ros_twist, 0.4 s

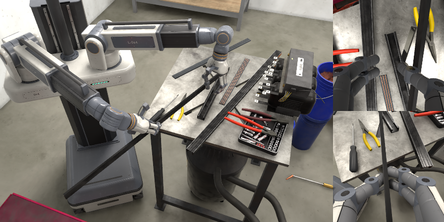R 486 310 123, -31 64 -70, 87 49 6, 0, tips 0 -12 145, 12 5 145, -12 5 146. L 362 597 143, 14 -15 -98, -84 -54 -3, 28, tips 0 23 146, 12 -22 147, -12 -22 147. Camera 1232 178 1010, -67 16 -73, 25 97 -2

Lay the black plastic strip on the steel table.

right_twist: {linear: {x: -0.017, y: 0.027, z: -0.002}, angular: {x: -0.06, y: 0.10, z: 0.00}}
right_gripper: {position: 0.000}
right_thumb: {thumb_x: 0.000, thumb_y: 0.000, thumb_z: 0.000}
right_index: {index_x: 0.000, index_y: 0.000, index_z: 0.000}
right_middle: {middle_x: 0.000, middle_y: 0.000, middle_z: 0.000}
left_twist: {linear: {x: 0.077, y: -0.225, z: 0.057}, angular: {x: -0.25, y: -0.11, z: -0.10}}
left_gripper: {position: 0.028}
left_thumb: {thumb_x: 0.000, thumb_y: 0.000, thumb_z: 0.000}
left_index: {index_x: 0.000, index_y: 0.000, index_z: 0.000}
left_middle: {middle_x: 0.000, middle_y: 0.000, middle_z: 0.000}
